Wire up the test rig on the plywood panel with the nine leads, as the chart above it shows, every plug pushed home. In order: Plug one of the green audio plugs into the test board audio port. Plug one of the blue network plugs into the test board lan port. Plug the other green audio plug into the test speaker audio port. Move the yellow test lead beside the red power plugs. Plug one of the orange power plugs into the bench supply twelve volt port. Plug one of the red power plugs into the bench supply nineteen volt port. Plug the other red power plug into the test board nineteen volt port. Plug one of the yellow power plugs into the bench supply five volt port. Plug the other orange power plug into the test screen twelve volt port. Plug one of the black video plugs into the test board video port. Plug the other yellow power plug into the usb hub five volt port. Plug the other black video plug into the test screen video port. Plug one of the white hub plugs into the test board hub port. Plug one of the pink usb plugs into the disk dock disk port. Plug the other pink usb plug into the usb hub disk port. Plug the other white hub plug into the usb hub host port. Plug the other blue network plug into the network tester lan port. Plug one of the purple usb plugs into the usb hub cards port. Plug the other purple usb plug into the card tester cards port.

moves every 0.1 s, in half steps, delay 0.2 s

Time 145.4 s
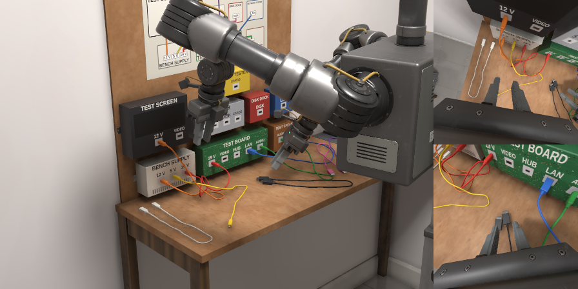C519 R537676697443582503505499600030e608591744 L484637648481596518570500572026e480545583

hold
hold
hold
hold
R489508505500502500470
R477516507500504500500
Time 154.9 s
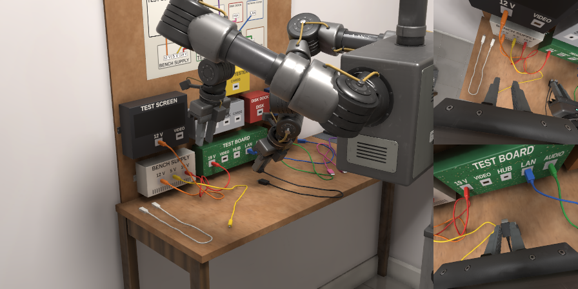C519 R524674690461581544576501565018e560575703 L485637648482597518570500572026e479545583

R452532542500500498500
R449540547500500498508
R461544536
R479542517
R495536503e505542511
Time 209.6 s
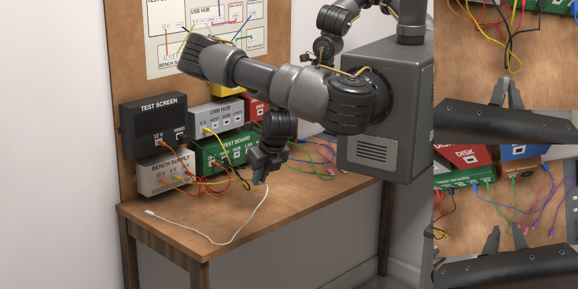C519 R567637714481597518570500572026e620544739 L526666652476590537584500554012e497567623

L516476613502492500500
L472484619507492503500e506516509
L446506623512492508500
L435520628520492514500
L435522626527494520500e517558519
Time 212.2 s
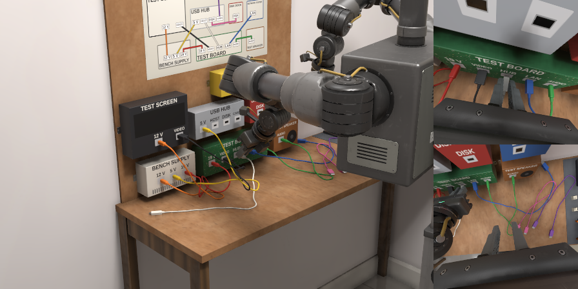C519 R567637714481596518570500572026e620544739 L512672714456574551576500565012e511590635

L479500523e498508498
L479498523
L477498524
L497504505500500500500
hold
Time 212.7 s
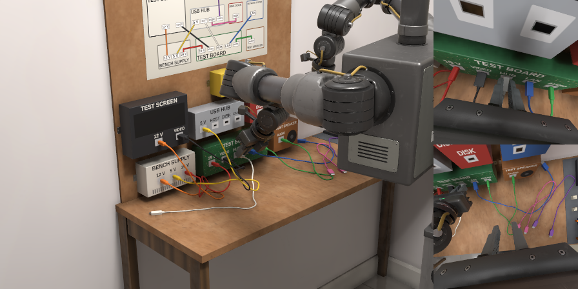C519 R567636713481596518570500572026e620544739 L511672715456574550576501565012e511592635

hold
hold
hold
hold
L498502502500500500500
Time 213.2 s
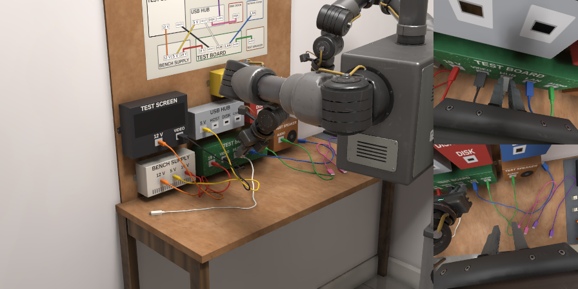C519 R567637714481597518570500572026e620544739 L511672715456574550576501565012e510592635

hold
hold
hold
L500500500
hold
hold
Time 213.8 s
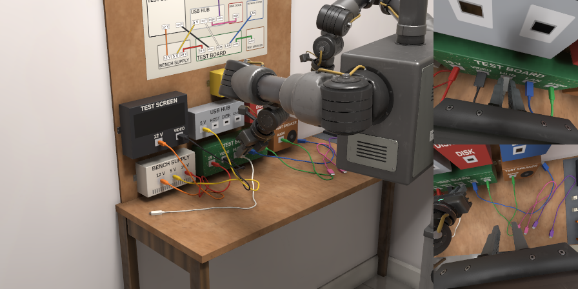C519 R567637714481597518570500572026e620544739 L511672715456574550576501565012e510591635

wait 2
R502504500500490502507 L500500500500500500510
R506512501503476503500 L500498500
R511524504503460505500 L505482495
R515530505506446507500 L509462484
R519534504504438509500 L504434462497500497500
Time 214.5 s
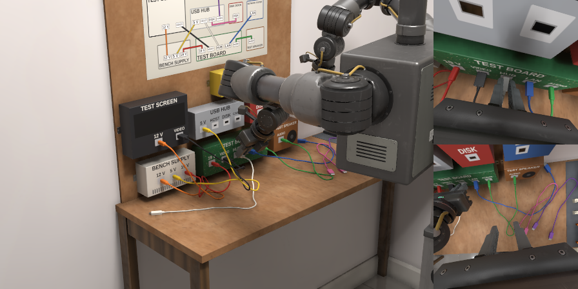C519 R567639714478596517562500578033e623548741 L511672715456574550576501565021e510591634

R519536504504432509500 L492416440492498494500
R519538502503430512500e597568527 L474400424490496490500e448410454
R519538502503430512500 L464398414487496489504e451382448
R519538504501430512500 L456394407485496487500e456358434
R519538504501428512500 L455400402482496486500e458372424
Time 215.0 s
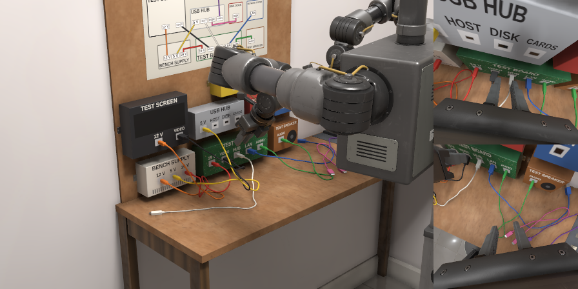C519 R572647715465593504513501599033e644563748 L510654703459578547575500566022e500573626

R519538504499430513500 L451430392482494484500e451404413
R521540503496428511500 L443464378479494482500e445430402
R519538504496430509500 L439492368479494480500e439458395
R517538504496430509500 L438500366479494478500e436480390
R519538502494430510500 L442504374481494480500e443494394
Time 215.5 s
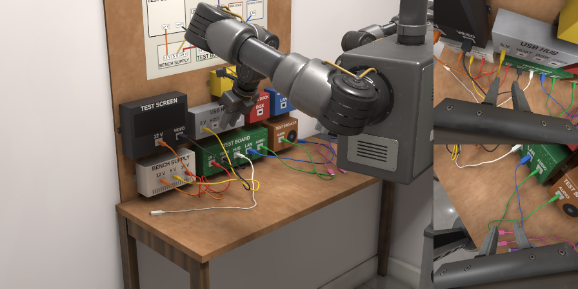C519 R577658717461589477450500586033e660576748 L496637673469590532573500569026e487550605

R521538503492430508500 L449504386481496482500
R521538503492428508500 L461504410485496487500
R522538505491430506500 L474502438490496490500
R519538504491434504500 L487502468
R517536504491440504500
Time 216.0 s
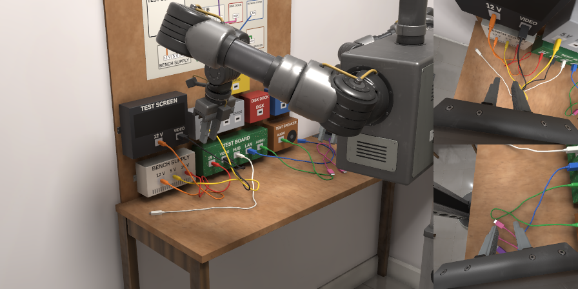C519 R581666717474585454413500549033e655580750 L486637650480596520570500571026e477550583

R513538501494458501500
R509538502498474500500
R504526501
hold
hold
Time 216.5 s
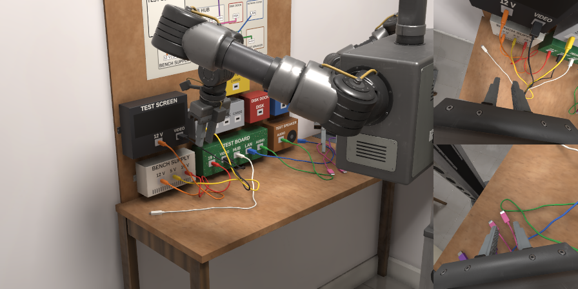C519 R585676718492582443401500513033e643582751 L485637648481597518569500572026e476550582

R500500498500500500500 L500500500
hold
R499504494
R496512484
R495526470
R495538460
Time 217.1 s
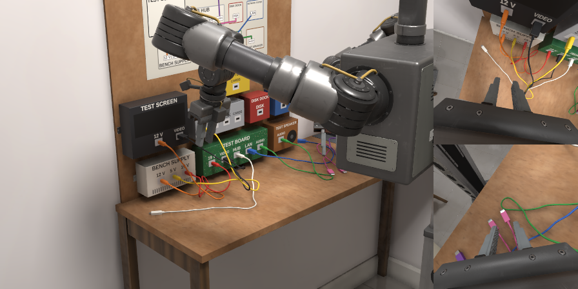C519 R585677717492582443401500513033e642583751 L485637648481597518569500572026e476550582

R495540460
R497534468
R498522482
R498510492
Re494496501
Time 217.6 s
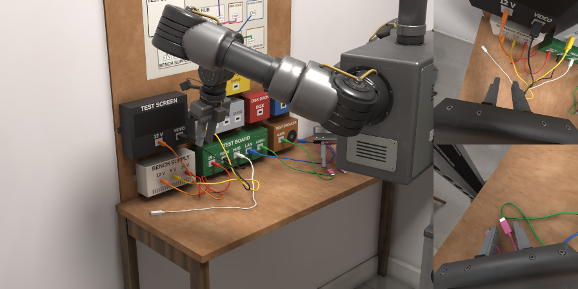C519 R584685709493582443401500513033e639589750 L485637648481597518569500572026e476550582

hold
R500500500500500500482
hold
hold
hold
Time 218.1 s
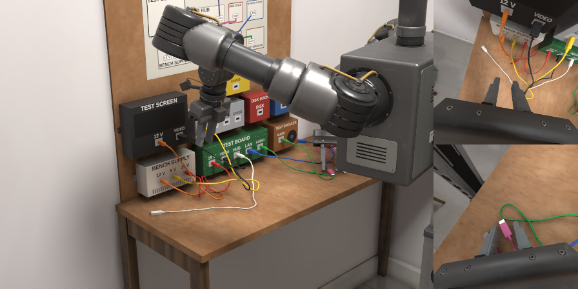C519 R583686709493582443401500513020e638588750 L485637648481596518569500572026e477550582

R500504500
R500510500
R500516500
R500516502
hold
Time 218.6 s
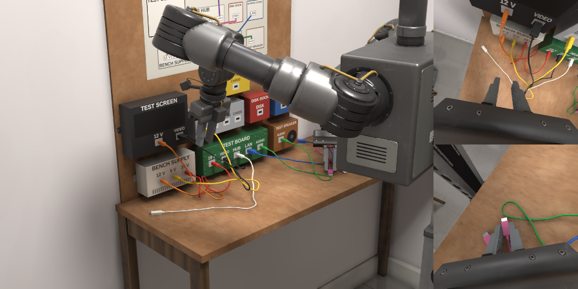C519 R583687709492582443401500513016e638589750 L485637647481596518569500572026e477550582

hold
hold
R500514500502500500492
R500514500502500500492
R500514500502500500492
hold
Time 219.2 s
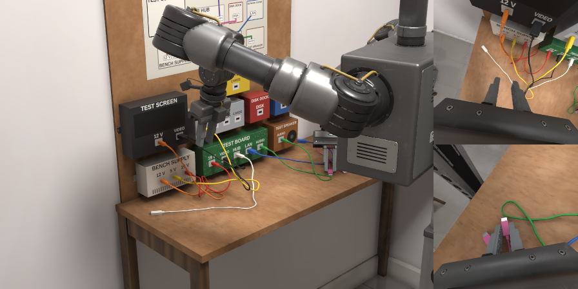C519 R583686709493582443401500513015e638589750 L485637647481596519569500572026e476550582

R500510500
R500492500
R498468500500504500500
R487442505500518500500
R475432508500538500500
R461438511500556502500
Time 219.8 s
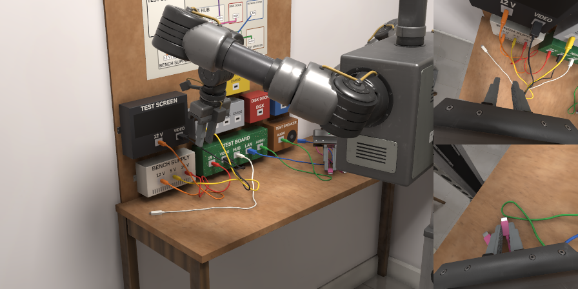C519 R582681709490582444401500517015e641586751 L485638648481597518569500572026e477550582

R456450512498566502500
R452458515498570500500
R450460516498570500500e538494497
R448458516500572500500e524488499
R450458516500570502500
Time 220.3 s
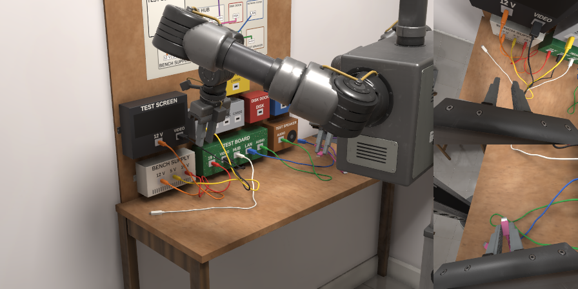C519 R573670712465582454420500560015e654585750 L485637648481597518569500572026e476550582

R450458516500572502500
R452460515498572500500
R450458516500572500500
R450458516500572500500e437470504
R450458516500572500500e417460503
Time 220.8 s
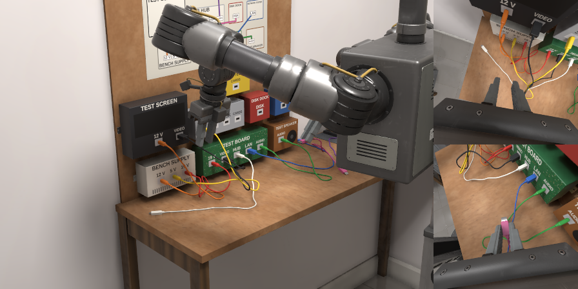C519 R560659716444582485474500597015e653582750 L485637648481597518569500572026e476550582

R453460517500570500500e397446497
R451458518500572500500e370430487
R455462517500572500500e352420471
R452458515500574500500e339412451
R453458517502572500500e344412435
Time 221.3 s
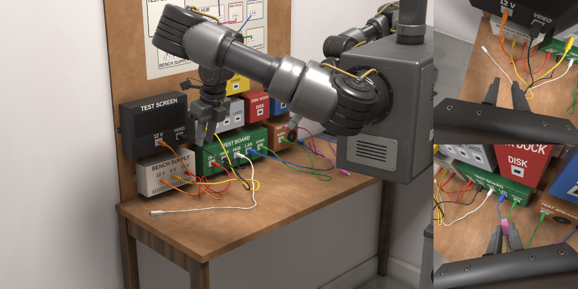C519 R548649720445581519533501594015e627568748 L485637648481596518569500572026e476550582

R452464521502566498500e363428429
R452472525502560498500e387438429
R460492532500540498500e431460450
R468506532500518500500e470486478
R485510522
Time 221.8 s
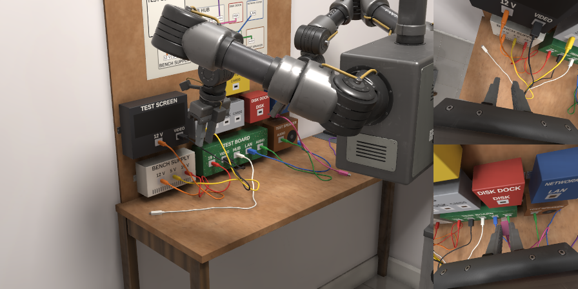C519 R536641726461581544575500566015e598552733 L485638647481596518569500572026e476550582

hold
R500500502
hold
hold
hold
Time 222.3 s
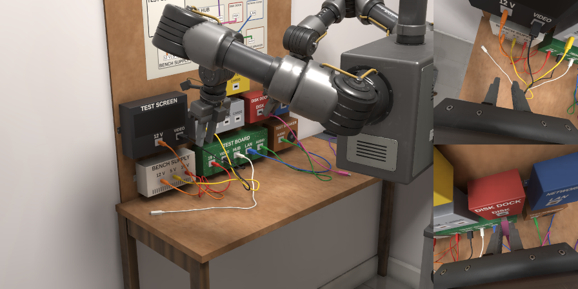C519 R534642729462581544576500565015e597552733 L485637648481596518569500572026e476550582

R497500505
R494500508
R492500508
R492500508
R492500508
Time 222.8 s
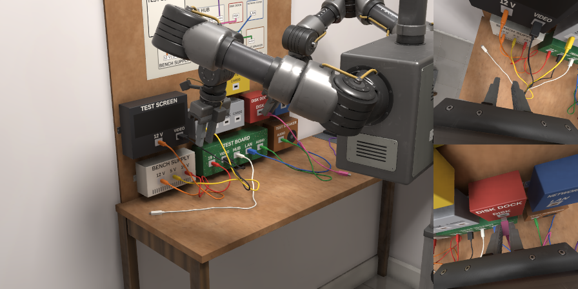C519 R533642730462581544576500565015e597553733 L485637648481596518569500572026e476550582

R490498510
R489498513
R487498515
R484498518
R482498521
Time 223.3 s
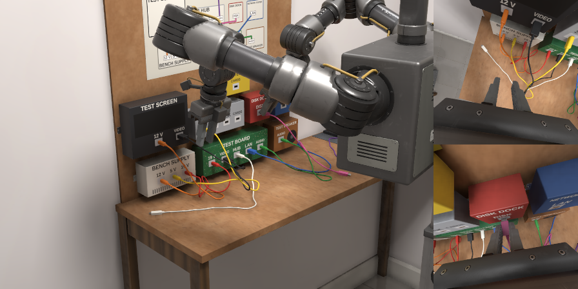C519 R532643731463582543576500566015e598553734 L485637647481596519569500572026e476550582

R479498523
R477500526
R474500529
R497504503500500500500
hold
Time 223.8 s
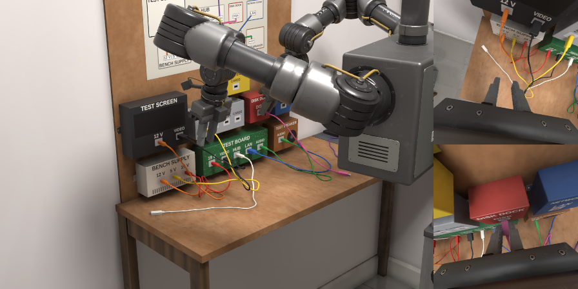C519 R531643732464583542575500566015e598554734 L486637647481596519569500572026e476550582

hold
hold
hold
hold
R500504498498500498510
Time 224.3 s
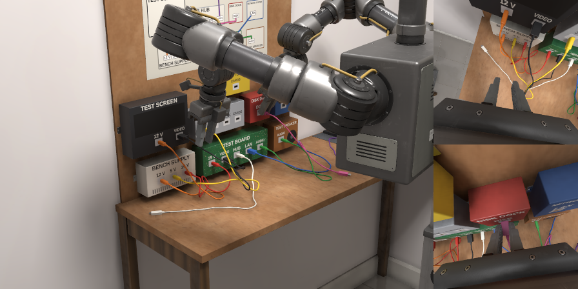C519 R531643732464583542576499565015e598554734 L485637648481596518569500572026e476550582

hold
hold
R500504500
hold
hold
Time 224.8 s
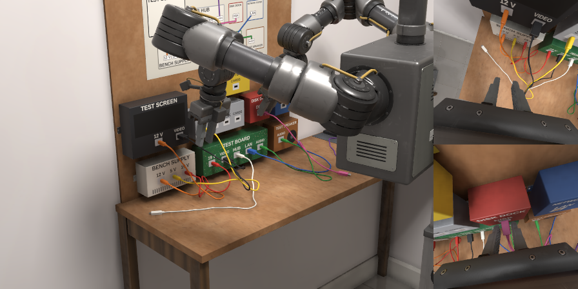C519 R531643732464584542576500565025e598554734 L485637648481597518569500572026e476550582

R503490495
R509474488
R518460481502508502500
R532460478502526502500e480452468
R542470476500544500500e458440442
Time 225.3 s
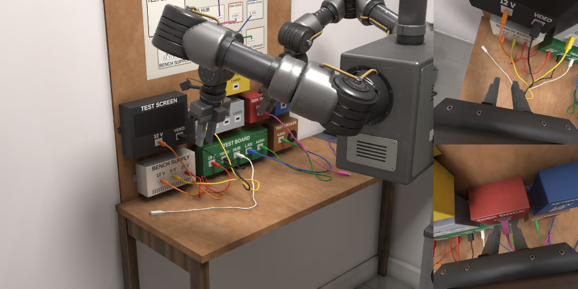C519 R532640731464584542576500565025e598551733 L485637648481597518569500572026e476550582

R544486478500560498500e442438427
R545498481500566498500e434450419
R546504485502570500500e436456416
R548504487502570500500e447470428
R548502485500570498500e456476434
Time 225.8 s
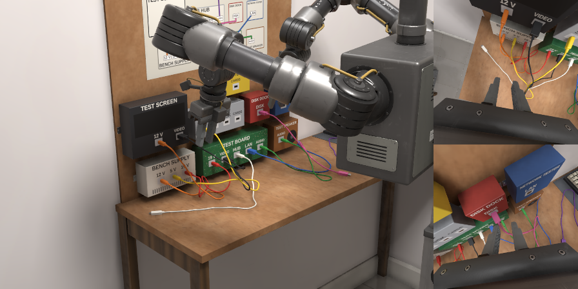C519 R542636725485583553596500528025e586538717 L485637648481596518569500572026e476550582

R548504485500570498500e464490451
R545508483500570500500e470504470
R547514483502570500500e475514481
R545522483500570500500e476514483
R546526485500568498500e480522494
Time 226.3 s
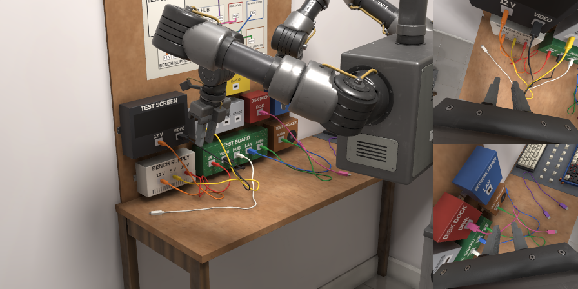C519 R555637721520583552593500464025e578536706 L485637648481596518569500572026e476550582

R547528483500568498500e489530513
R547530483500568498500
R547530483500570500500
R545536483500568500500
R545546483500568498500
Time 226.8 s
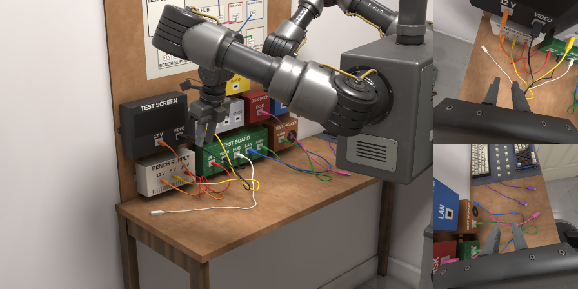C519 R566644717546583532558499419025e576543710 L485637648481596518569500572026e476550582

R545558481500568498500
R545564481500568498500e526562558
R545568481500568500500
R545570483502568500500
R543570482500568500500
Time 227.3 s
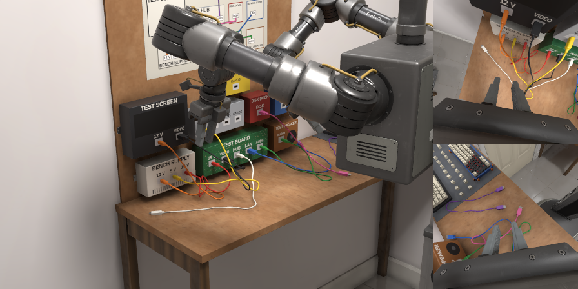C519 R576656713557582505510499400025e581558723 L485637648481596518569500572026e476550582

R540566485500562500500
R532558488500550500500
R521552491500532500500
R509538496500514500500
R502520498500504500500
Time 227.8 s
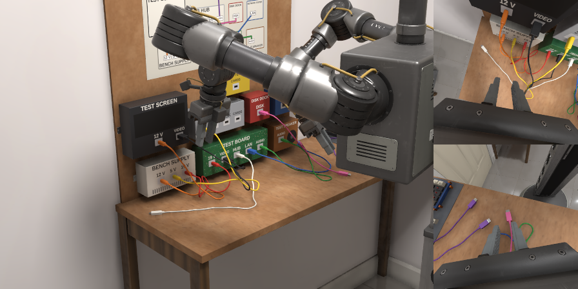C519 R586672710553582477460500408025e594573737 L485637648481597518569500572026e476550582

hold
hold
R502498500
hold
R502500500
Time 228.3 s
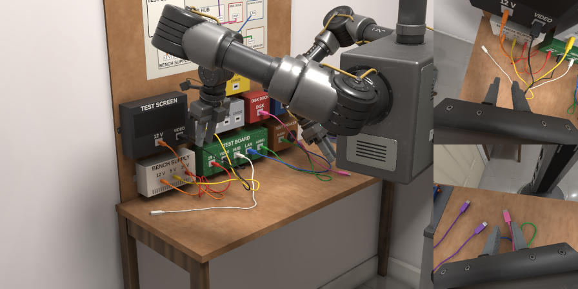C519 R586676709552582475457500410025e594576737 L485637648481596518569500572026e476550582

R507508494500496500500
R515518486500492500500
R528532481500488500500
R534540478500488500500
R531538483500492500500
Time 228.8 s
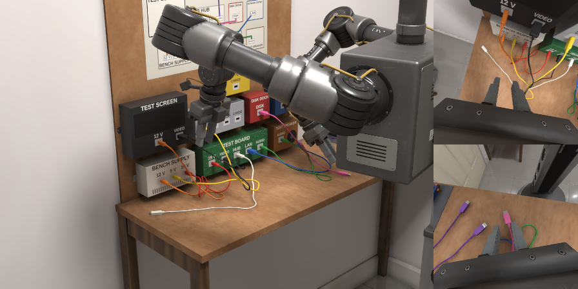C519 R588678708553582477460500408025e594578737 L485637648481597518569500572026e476550582

R522530489e510534508
R513518495
hold
hold
R500498498500498500490
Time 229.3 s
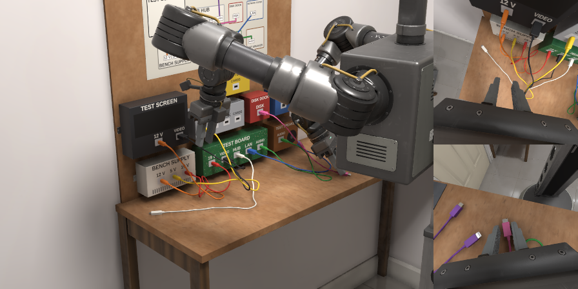C519 R594686705554582479464500407025e595584738 L485637648481597518569500572026e476550582

hold
hold
hold
hold
R500506500
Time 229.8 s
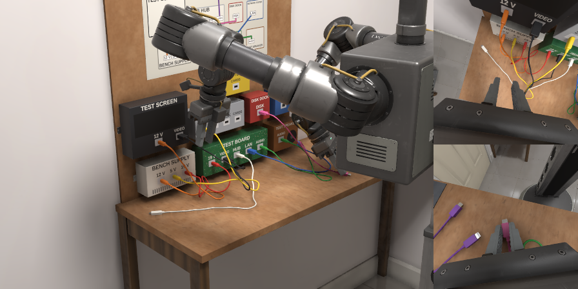C519 R594686705554582480465500406015e595584738 L485637648481596518569500572026e476550582

R500514500
R500516500
R500514500
hold
hold
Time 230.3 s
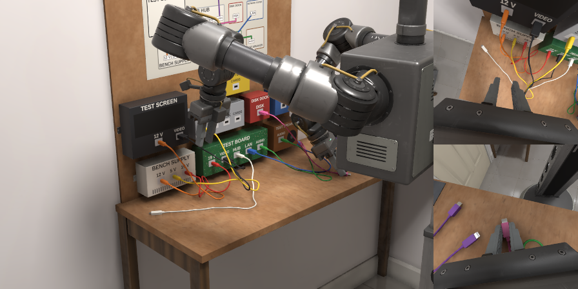C519 R594686705554581480465500406016e594585738 L485637647481596519569500572026e476550582

hold
R502512500500500502492
R502512500500500502492
R502512500500500502492
hold
R502502502
R502482502
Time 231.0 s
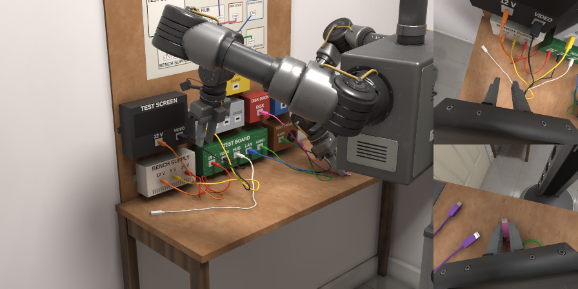C519 R594686705554582480465500406015e594585738 L485637647481596519569500572026e476550582

R496448501500496502500
R485408499500488500500
R470386497500474500500e474408475
R456382496500460498500e448392450
R442398497500446498500e425390425
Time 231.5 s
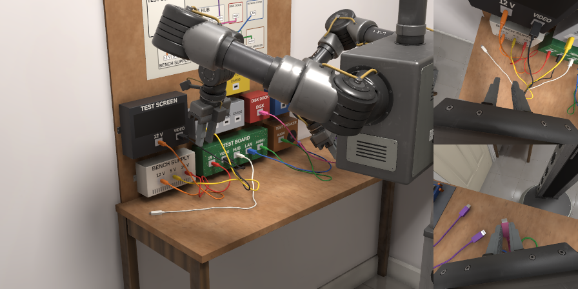C519 R590669705555582487476500403015e594574737 L485637648481596518569500572026e476550582

R432428497500438498500e413416409
R425454497500432498500e414440405
R425468497500428500500e421450399
R425470497500428500500e430446391
R423466497500428502500e443448394
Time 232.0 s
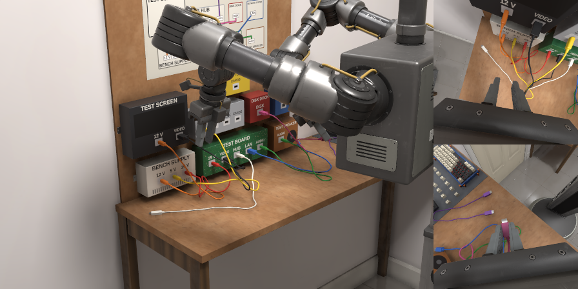C519 R575655704556582513524499403015e575554716 L485638648481597518569500572026e476550582

R423468495500430502500e458458407
R423468497500430502500
R436474498502442500500
R463484498502466500500
R489496498500488500500
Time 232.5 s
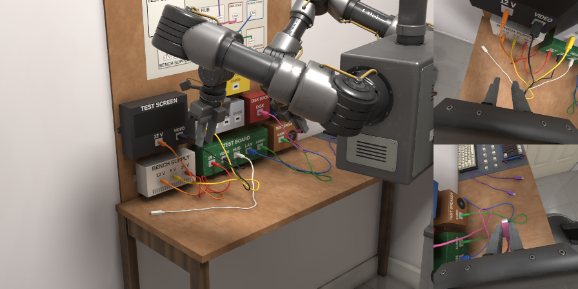C519 R556647703538582544576500435015e565544694 L485637648481597518569500572026e476550582

hold
hold
hold
R500500500
R487496499500490500500
